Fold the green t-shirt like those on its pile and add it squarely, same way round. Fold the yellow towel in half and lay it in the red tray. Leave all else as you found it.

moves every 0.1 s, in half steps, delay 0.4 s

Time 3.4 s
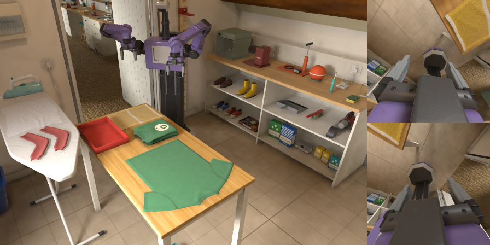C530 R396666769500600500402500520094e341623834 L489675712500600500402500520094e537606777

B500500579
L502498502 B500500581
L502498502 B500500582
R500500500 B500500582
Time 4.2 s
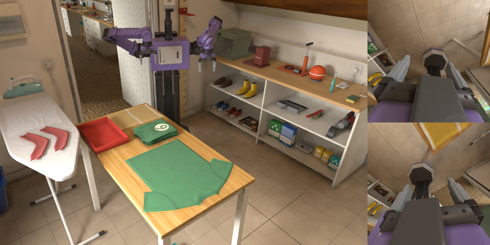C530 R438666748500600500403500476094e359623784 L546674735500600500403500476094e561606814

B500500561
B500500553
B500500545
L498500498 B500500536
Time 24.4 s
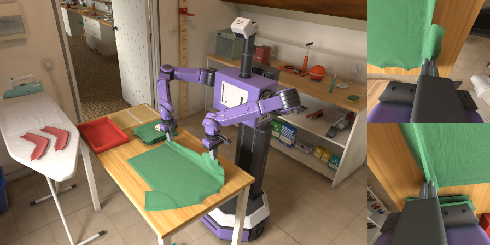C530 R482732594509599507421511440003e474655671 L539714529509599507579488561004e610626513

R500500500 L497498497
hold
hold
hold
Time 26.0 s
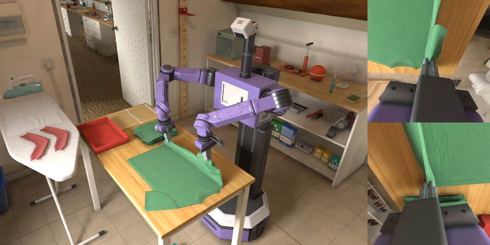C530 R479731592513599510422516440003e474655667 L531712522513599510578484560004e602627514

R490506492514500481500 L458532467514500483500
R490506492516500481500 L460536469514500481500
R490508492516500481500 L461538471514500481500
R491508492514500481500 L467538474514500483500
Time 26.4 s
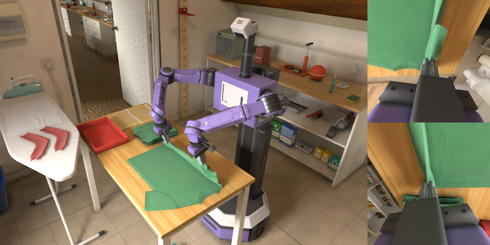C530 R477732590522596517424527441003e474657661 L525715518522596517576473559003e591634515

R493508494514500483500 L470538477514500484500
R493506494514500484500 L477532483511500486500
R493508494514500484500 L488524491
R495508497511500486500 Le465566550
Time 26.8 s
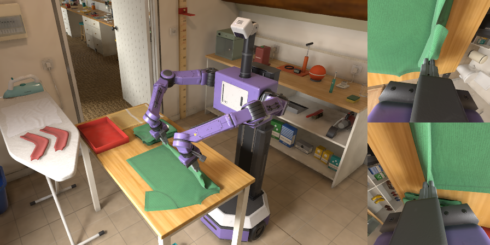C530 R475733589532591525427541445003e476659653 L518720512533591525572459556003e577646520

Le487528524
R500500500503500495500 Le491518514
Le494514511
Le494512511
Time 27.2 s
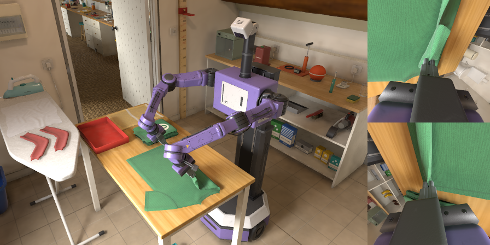C530 R474735588541585532432552448003e478662645 L513726509540586531568449553003e564665532

Le494512511
Le494512511
Le494512511
hold
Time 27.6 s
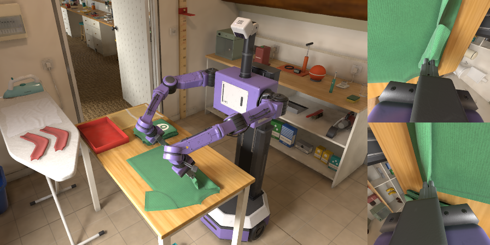C530 R474735587545582535435557450003e479664642 L513727509540586531568449553003e563668533

hold
L500500500
hold
hold
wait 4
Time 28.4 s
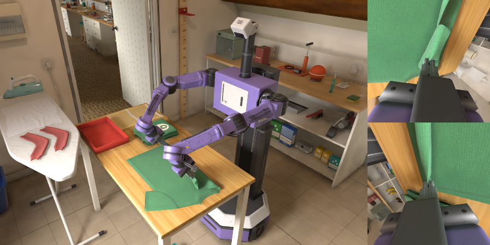C530 R474735587545582535435557450003e479664642 L513727509540586531568449553003e563668533

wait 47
R502498502497500503500 L505488507498502502500
R505494505497498505500 L514482511497500505500e544404446
R507490506494498509500 L525474518494500509500
R511488506492498510500 L534470522493498513500
R510486508489500512500 L538464524491500514500
R512486509489500512500 L537460528491500514500
R512486511489500512500 L537460528489500514500
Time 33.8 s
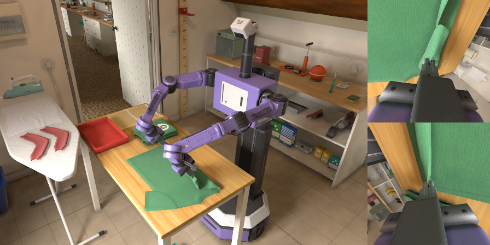C530 R474735588544583534434555449003e479663644 L513725509540587530569450553003e566661529

R512486511489500512500 L537460528489500514500
R512488511489500514500 L537460528489500514500
R512486509489500514500 L537460528491500514500
R512488509491500514500 L537462530491500514500
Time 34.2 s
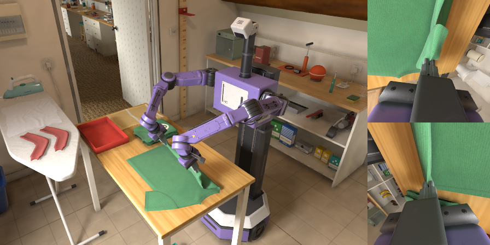C530 R475733589538588530431548446003e477659650 L519720513533591525572459556003e577642521

R514494511491500512500 L538476531489500514500
R517504516491500512500 L540492531489500514500
R521510517490500510500 L542504531487500514500e563472493
R521510517492500510500 L538510531489500514500e557478494
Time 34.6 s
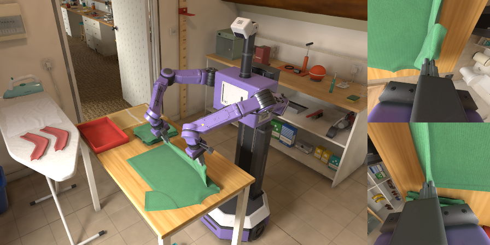C530 R477731591531592524427539443003e475656657 L525713518524595519575469558003e589629519

R512510509497500503500 L519518516e526496493
R504508501503500497500 L497526497500500500500
R495508495508500490500 L477532481505500495500
R491508492509500486500 L469536475506500493500
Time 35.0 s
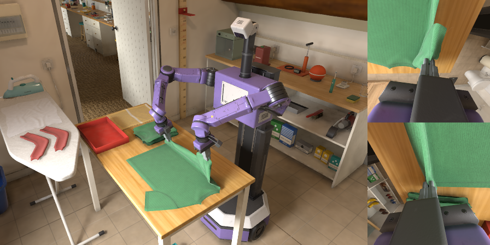C530 R480731593524595519425530441003e474654663 L532711523516598513577480560003e599622518

R490508492511500486500 L466536476506500493500
R491508494511500488500 L470536477506502493500
R493508494511500488500 L470534477506500493500
R493508494509500488500 L470536477506500493500
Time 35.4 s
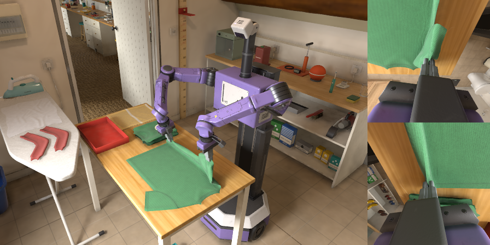C530 R482732594524595519425530442003e474655663 L533714524514598511578482560003e601623517

R491508494509500486500 L468536477506500493500
R491508494511500486500 L470536477506500493500
R491508494511500486500 L470536477506500493500
R493506492511500488500 L470536475506500493500
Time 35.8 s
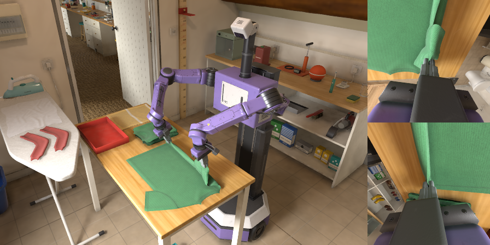C530 R480734593531592525428540444003e475656658 L528720520519597514577476559003e592629517

R493506494511500488500e509524467 L470536475506500493500
R491508494511500488500 L470536475506500493500
R491508494511500486500 L470536477506500491500
R491508494511500488500 L470534479506500493500
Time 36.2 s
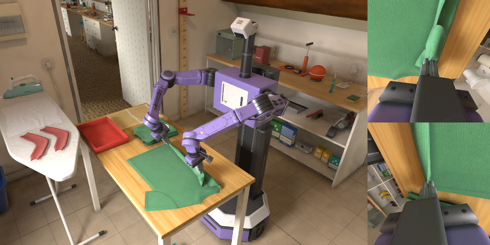C530 R479735591539587530431549447003e476659652 L523727516523596518576471558003e584637518

R495506495508500491500 L479524485503500495500
R498502498
hold
hold
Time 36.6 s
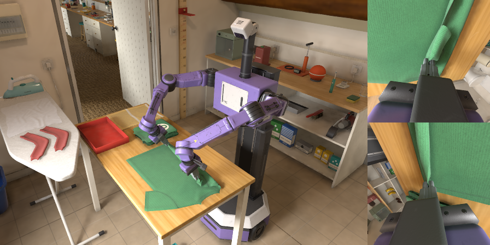C530 R477736590545582535435557450003e478663646 L518733512528594522574465557003e576647520

hold
hold
hold
R496500499498500502510 L497500497500500502510
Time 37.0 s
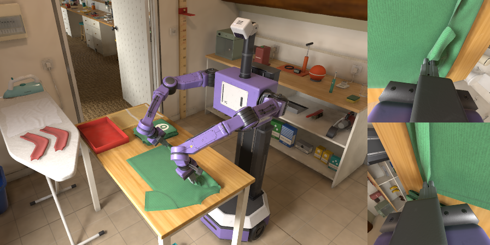C530 R476737590548579538437561452003e479664642 L515736510530593523573462557003e572654523

R495498497495500505513 L495500495499500504512
R491496494492500507500 L491500492497500503500
R491496494492500509508 L491500492497500505508
R491496492492500509500 L491500492495500505500
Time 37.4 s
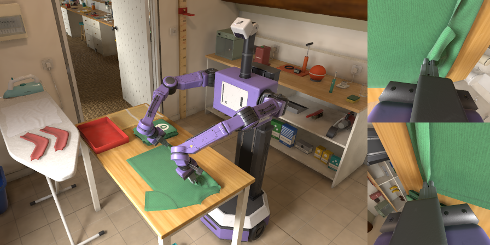C530 R476737590548579538437561452003e479664642 L515736510530593523573462557003e572654523

R491496494492500509508 L491500492497500505508
R493496492492500509500 L491498494497500505500
R491496494492500509500 L491498494497500503500
hold
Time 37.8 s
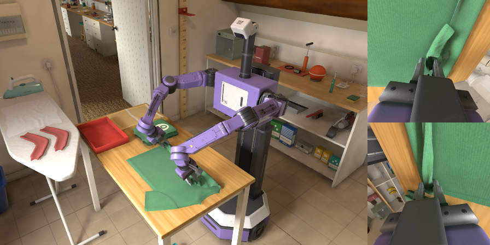C530 R475736589546582535435557450024e479663643 L514736509528594522574465557023e572654523

R497498497497500503500 L497500497498500502500
hold
R500500500
hold
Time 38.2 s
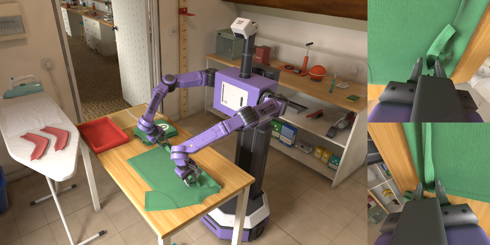C530 R474736588541586531433552447032e478662645 L512736508525595520575468558031e572653523

hold
hold
hold
hold
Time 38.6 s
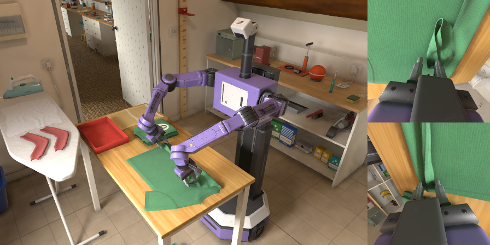C530 R473736587540587530432550447032e478661646 L512736507525595519575469558031e572653523

R502502502494500511500 L500502500494500509500
R503504503485502523500 L500502500486500516500
R505504503477502532500 L500502500481500523500
R505502503472500535500e483478570 L502502502480500524500
R505502503472500535500 L502502502480500526500e541452480
R502502500473500533500 L498504500482500525500
R495502493478500526500 L489502494486500519500
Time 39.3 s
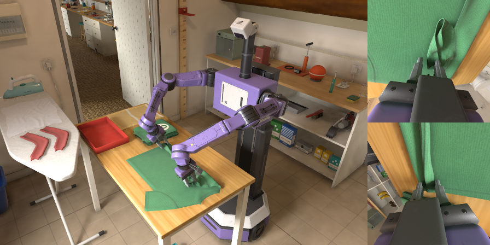C530 R473736588535589528429545446032e477660649 L511736507521596516576473559031e574650522

R484500486484500519500 L481500486491500514500
R477500483489500512500 L474500480492500510500
R474500480492500510500 L470500475494500509500
R474500478492500510500 L468500477494500509500
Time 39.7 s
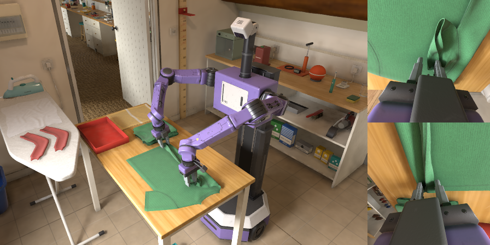C530 R474737588516598513422520441032e474656660 L512737507507600505579492561031e580642519

R474500478492498510500e499510494 L470500477494500509500
R474500480492500510500 L470498477492500509500
R474500480492500510500 L470498477492500509500
R472500480492500510500 L470500477494500507500
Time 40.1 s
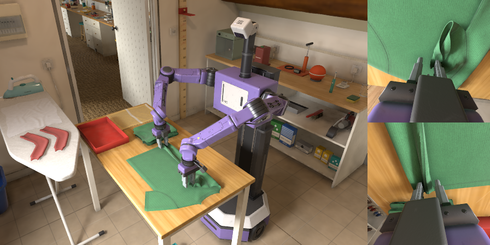C530 R471737586507600505421508440032e474656663 L508737504499600499579501561031e580641519

R474500480492500510500 L470500477494500507500
R474500480492500510500 L470500475494500509500
R474500480491500512500 L470498475492500509500
R474500480491500512500 L470500477494500509500
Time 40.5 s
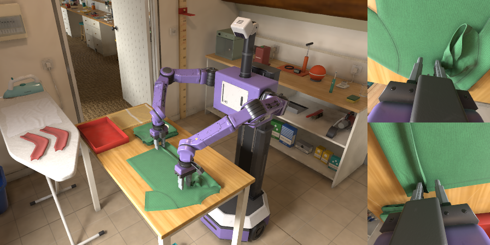C530 R466737582500600500421500439032e474657662 L503737501494600496579507561031e578643520

R476496479492500510503 L470496477494500509504
R476484479 L474484480
R476470480500500502506 L479470483497500503503
R477458483503500497500e504494482 L483460486
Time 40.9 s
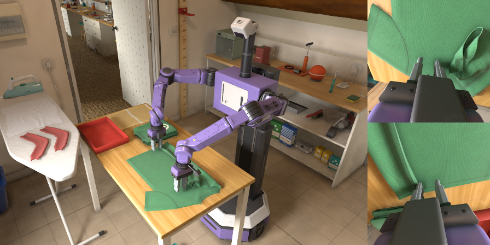C530 R462737579494600495421492439032e474657661 L498737497490599492578513561031e576646521

R477454483503500497505 L484456488498500500503
R477452481503500495500 L486454489
R477454481503500497500 L486456489500500500500
R484468488503500497500 L491470492
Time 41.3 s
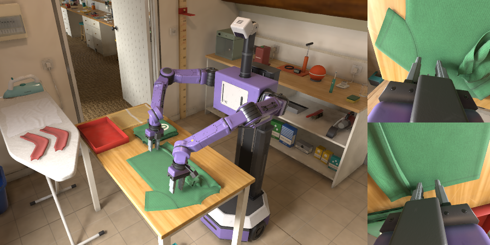C530 R458735575490599492421487440037e475656659 L493735493486599490578517560038e574648522

R493484494 L495484495
hold
hold
hold
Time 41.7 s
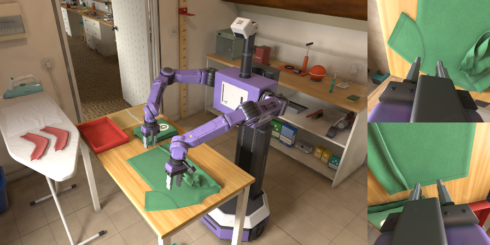C530 R453727572492600494421490439042e475655656 L490727491486598489578517560041e573647523

hold
L516504520501500496494
L533506538503500495488
L547508549506500493500e532460484
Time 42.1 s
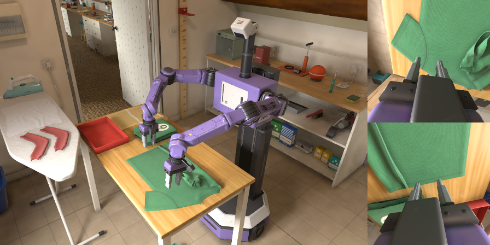C530 R452725572493600495421492439042e476654654 L490725491486598490578517560041e573647524

L555508550506500493482e539460482
L557508547506500491500
L558508545506500491495
L558510545508500491500
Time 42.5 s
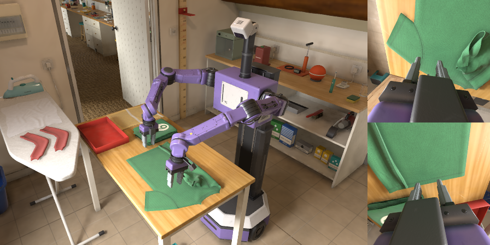C530 R452725571493600495421492439042e476654654 L493726494488599490578515560041e574645523

L560510545508500491494
L559510547508500491500
L560508545506500491496
L558508545506500491500
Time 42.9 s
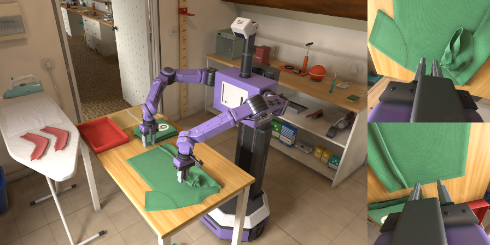C530 R453725571493600495421492439042e476654654 L502727502492600493579510561018e580638520

L556510545506500491500
L547516539
L537522530
L530526523e512502492
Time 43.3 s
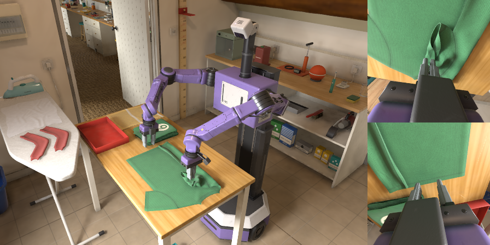C530 R453725571493600495421492439042e476654654 L512729510497600497579504561006e586632519

L525528518502500500503e508506491
L516528512502500500503e503508495
L507526506500500500503e495510497
L500524500
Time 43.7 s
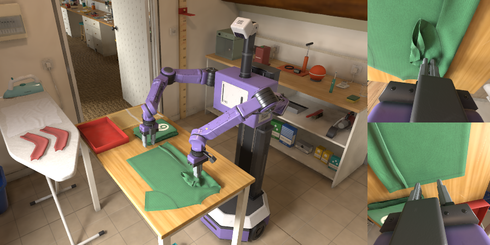C530 R453725572493600495421492439042e476654654 L520732516500600499579500561006e589629519

L495522497
L488516491
L479508483500500500497
L476504480500500502500
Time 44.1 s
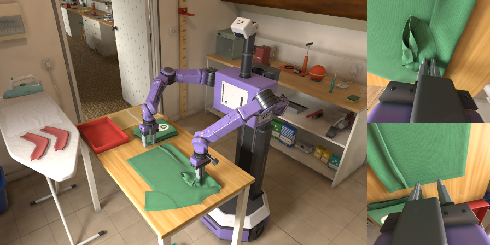C530 R453725571493600495421491439042e476654654 L523736518500600500579500561009e589630518

L472500478
L472500478
L472500478498500502500
L472500478
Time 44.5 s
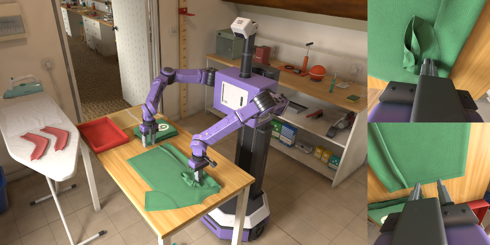C530 R453725572493600495421491439042e476654654 L520739516500600500579500561002e587633518

L472500478
L472500478500500502500
L472500478
L472500478500500502500
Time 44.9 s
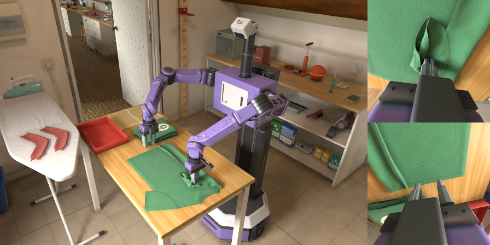C530 R453725571493600495421491439042e476654654 L515739512499600499579501561002e585636518

L472498478498500502500
L472500480
L472500478497500503500
L472500478
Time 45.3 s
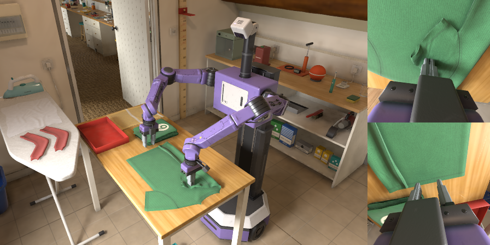C530 R453725572493600495421491439042e476654654 L511739508499600499579502561002e582639519

L470500477
L470500477
L470500477498500502500
L472500478
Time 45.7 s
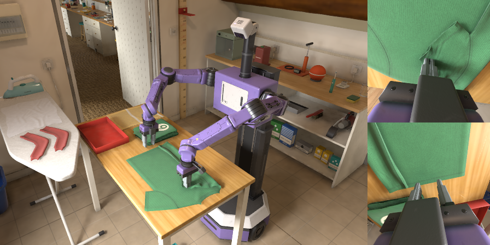C530 R453725572493600495421491439042e476654654 L506739505498600498579503561002e579642520

L472496478498500502511
L476488480497500503500
L479474483497500505509
L483466486496500507500
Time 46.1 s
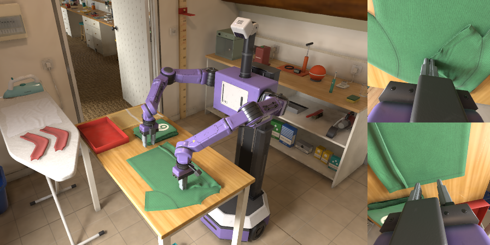C530 R453725571493600495421491439042e476654654 L501739501497600497579504561002e576647521

L484462486494500507510
L485462485495500505500
L483462484495500505510
L483464484495500505500
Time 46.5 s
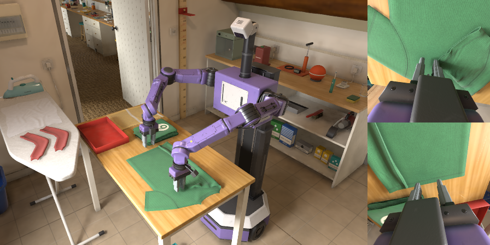C530 R452725571493600495421492439042e476654654 L497737498495600496579507561022e573649522

L484466486495500505500
L490474490
hold
L498496500500500502500
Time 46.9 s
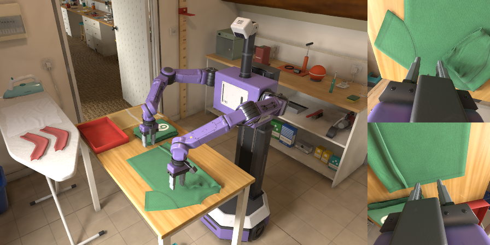C530 R453725572493600495421491439042e476654654 L494730495492599493579511561042e574647523

hold
hold
hold
B504500500
